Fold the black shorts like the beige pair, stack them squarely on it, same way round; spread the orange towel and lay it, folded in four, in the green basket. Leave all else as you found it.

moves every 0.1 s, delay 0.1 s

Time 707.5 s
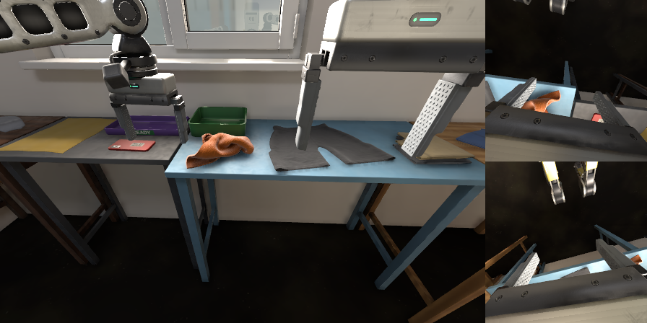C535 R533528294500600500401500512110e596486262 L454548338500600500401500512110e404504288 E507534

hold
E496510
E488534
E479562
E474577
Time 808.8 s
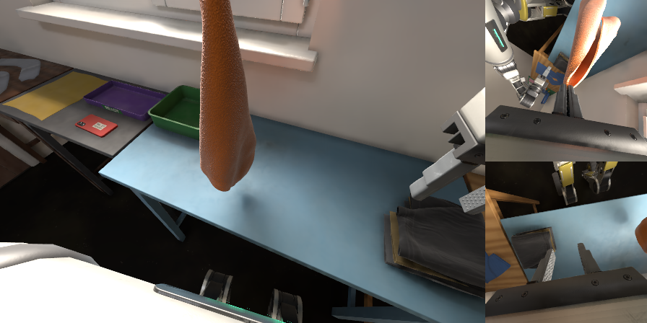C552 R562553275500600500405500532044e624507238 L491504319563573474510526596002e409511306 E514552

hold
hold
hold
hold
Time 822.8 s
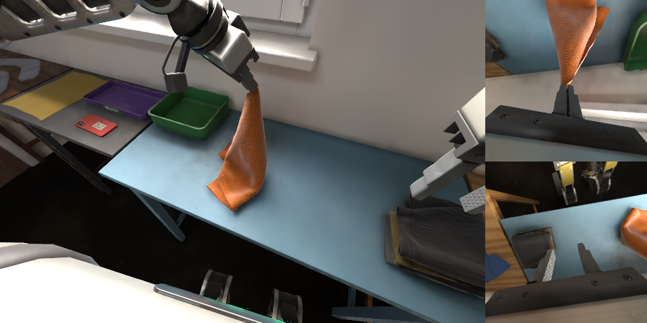C552 R562553275500600500405500532044e624507238 L507551337549580536440500580002e409518308 E514552

L518516514500500501500e517501510
L518516513
L518515512500500501500
L517515512499500501500
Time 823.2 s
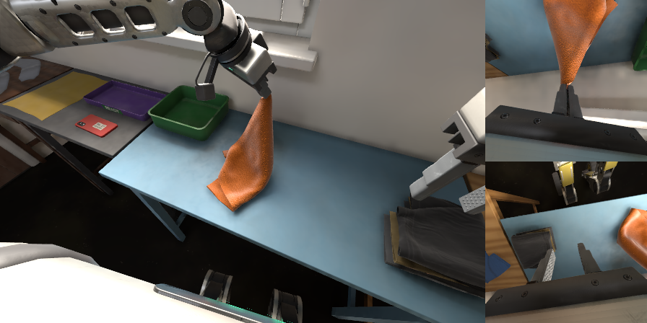C552 R562553275500600500405500532044e624507238 L514558342548580536440500580002e415519311 E514552

L516513512499500501500
L515513512
L514512511500500501500
L514511510499500501500
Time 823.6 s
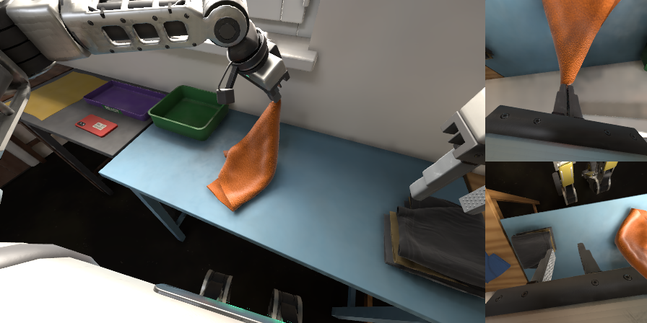C552 R562553275500600500405500532044e624507238 L520563347546581535440500580002e423521315 E514552

L513510509
L512510509
L511508508500500501500
L507505505
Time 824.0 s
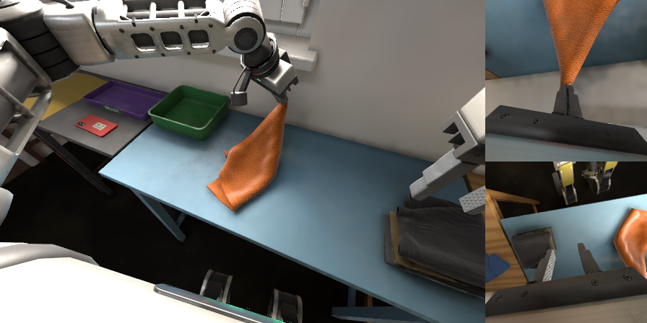C552 R562553275500600500405500532044e624507238 L526568351545582534440500580002e431524317 E514552

hold
hold
hold
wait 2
R499503505498503501515
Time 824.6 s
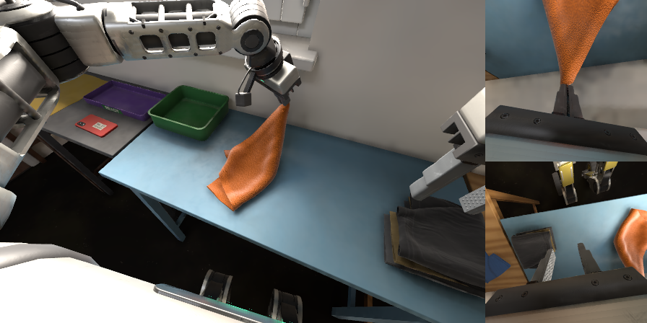C552 R562553275500600500405500532044e624507238 L527569352545583534440500580002e432524317 E514552

R498505509497507503500
R497506512497509504500
R496506512497509504500
R496506513496509505500
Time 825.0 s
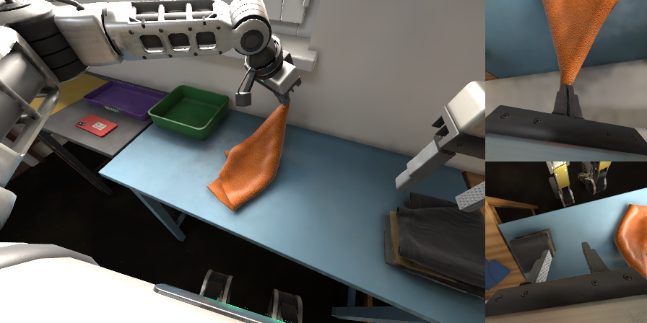C552 R561554278496600497408498540059e624508240 L527569352545583534440500580002e432524317 E514552

R496506514496510505500
R496507514496511505500
R495507515496511505500
R495507515495512506500
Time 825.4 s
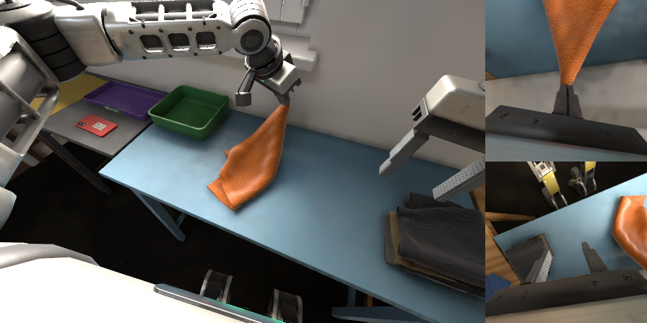C552 R560557284488599492416494553059e623510244 L527569352545583534440500580002e432524317 E514552

R495507516495512506500
R495507516495512506500
R494507517495513506500e497502508
R494507517495514506500e497501507
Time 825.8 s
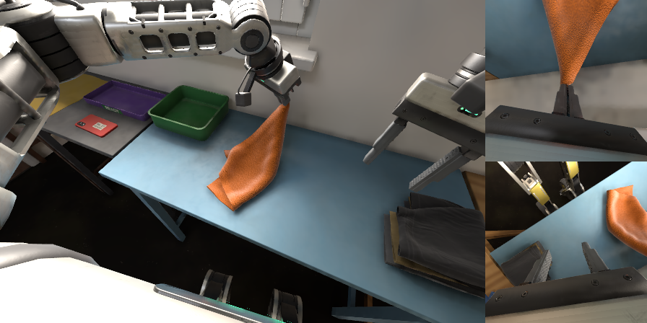C552 R557560290478597487427492568059e622512248 L527569352545583534440500580002e432524317 E514552

R494507517495514506500
R494507517495514507500
R493507518495514507500
R493507518494514507500
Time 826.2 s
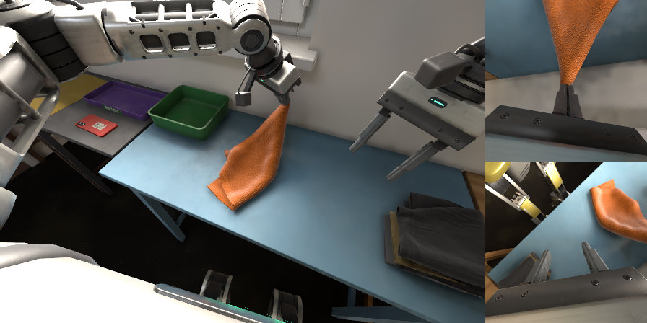C552 R555563298466593485443492582059e620514251 L527569352545583534440500580002e432524317 E514552

R492506518494515507500
R492506517494515507500
R492506517494515507500
R492506518495515507500
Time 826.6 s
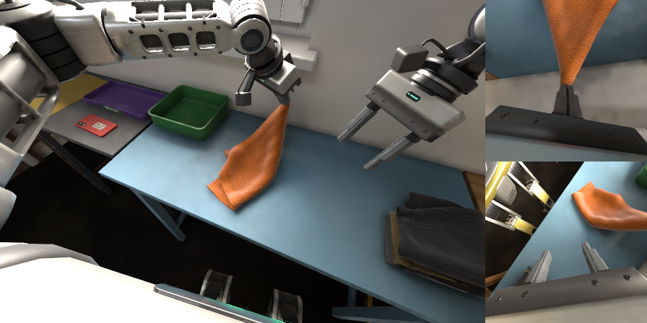C552 R551566305454588486463496593059e619517255 L527568352545583534440500580002e432524317 E514552

R492505518496515508500
R491504518499515509500
R491504518502515510500
R491504518503514511500
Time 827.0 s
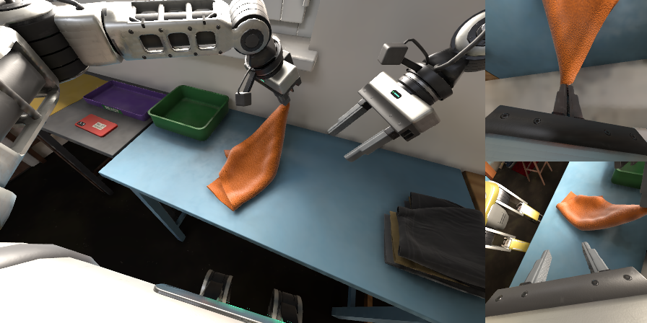C552 R548568313441581492485498599059e619520256 L527568352545583534440500580002e432524317 E514552

R492504518504514511500
R492504518504514511500e504509494
R492503517504513511500e503507495
R492503517504513510500
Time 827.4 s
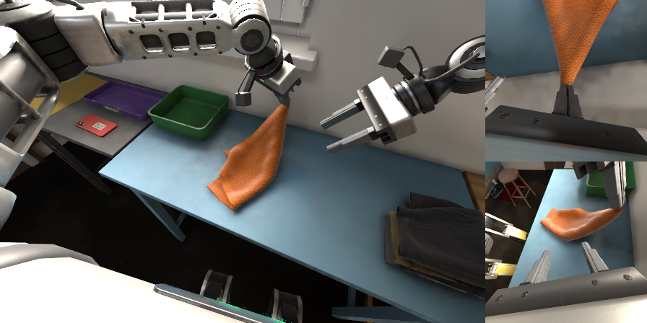C552 R544570321429570510506493600059e620525254 L527569352545583534440500580002e432524317 E514552

R492503517503513510500
R492502516503513510500
R493502515503513510500
R493502515504513510500
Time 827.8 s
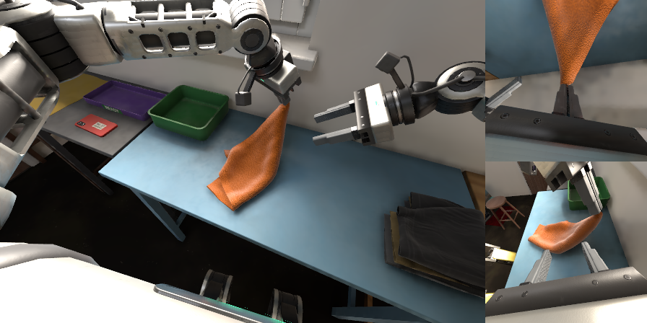C552 R540571328423558527526491596059e621529253 L527568352545583534440500580002e432524317 E514552

R493502514504512510500
R494502513503511509500
R494501513503511509500
R494501512503511509500
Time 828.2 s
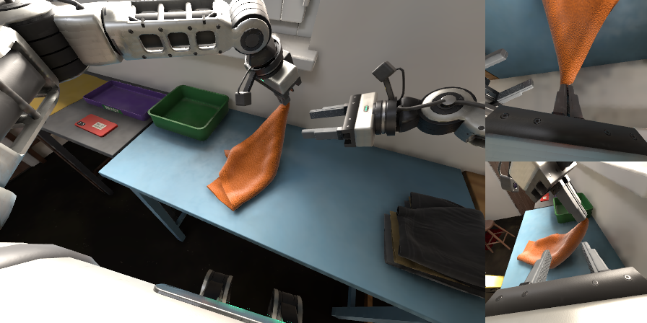C552 R538572334422545543545492589059e621533252 L527568352545583534440500580002e432524317 E514552

R494501511502510508500
R495501511502510508500
R495501510503510507500
R495501509502509507500
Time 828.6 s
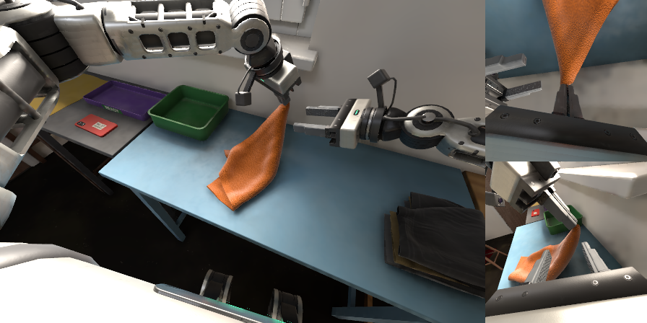C552 R535572339425534557559495581059e620537253 L527568352545583534440500580002e432524317 E514552

R495500509502508507500
R496500508502508506500
R497500507502507505500
R498500504501505503500
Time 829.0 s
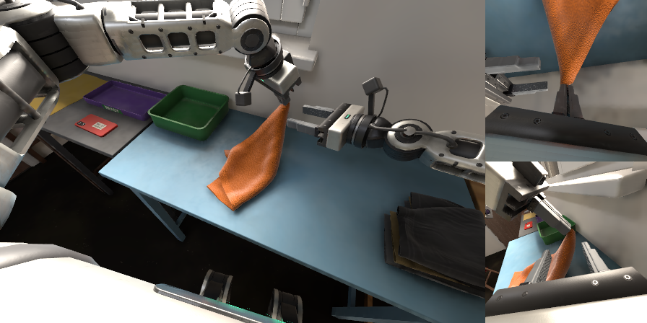C552 R533573343430525567569499573059e619539255 L527568352545583534440500580002e432524317 E514552

hold
hold
R500500500
R500500501
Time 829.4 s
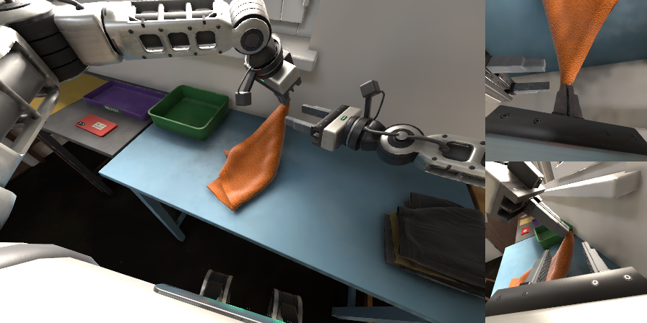C552 R533572344432522570572500569059e618539256 L527568352545583534440500580002e432524317 E514552

R497501504
R493503508
R490504512
R489504513
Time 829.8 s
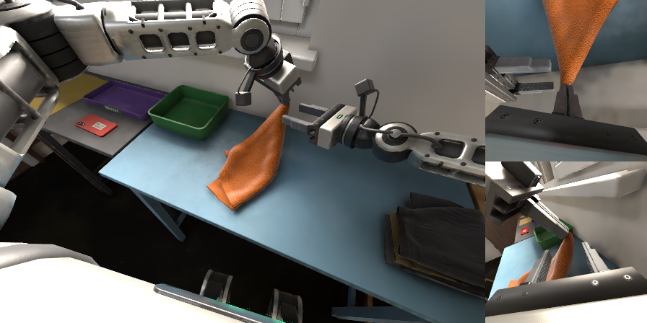C552 R531573346432522570572500570059e617540258 L527568352545583534440500580002e432524317 E514552

R489504514
R489504514
R490503512
R492503509
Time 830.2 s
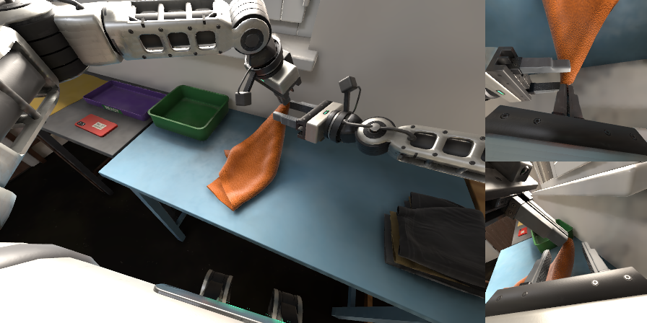C552 R525575353432523570572500570059e611542265 L527568352545583534440500580002e432524317 E514552

R495502505
hold
hold
hold
R500500500501500500460
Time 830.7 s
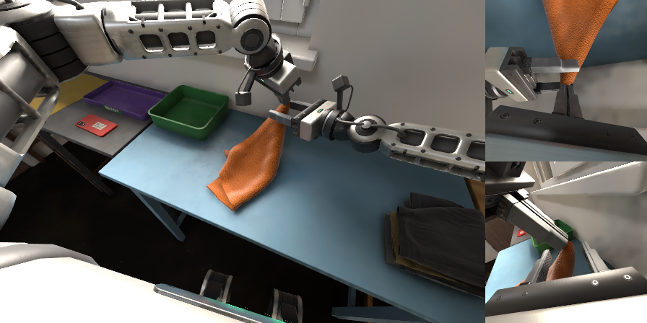C552 R524576354432522570572500570059e610542267 L527568352545583534440500580002e432524317 E514552

R500500500501500500460
R500500500500500500460
R500499500500500500490
R499500500500499500495
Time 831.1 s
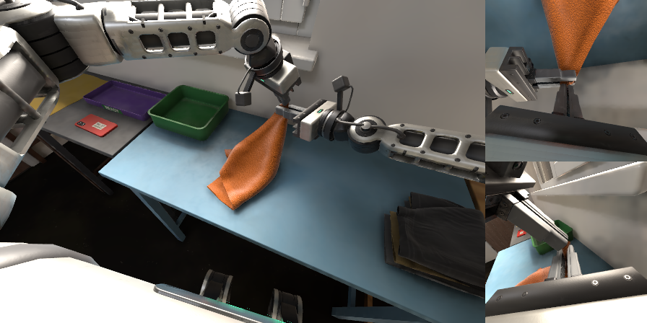C552 R524575354432522570572500569005e610543266 L527569352545583534440500580002e432524317 E514552

hold
hold
hold
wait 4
L501500500500500500540
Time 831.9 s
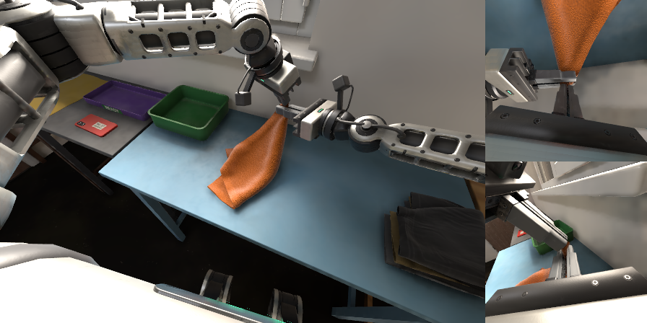C552 R524575354432522570571500570004e610543266 L527568352545583534440500580002e432524317 E514552

L501500500500500500540
L500500500500500499537
hold
L498498500
